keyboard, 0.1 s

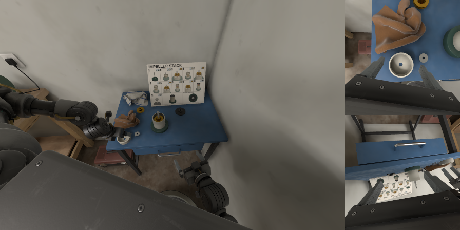R 73 587 210, -34 47 82, -92 0 -38, 110. L -300 593 354, 5 91 42, 99 0 -13, 94. Base. Head 18 50. Camera 1457, 0 77 64, 100 0 0

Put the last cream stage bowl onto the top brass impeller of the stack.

L> f8
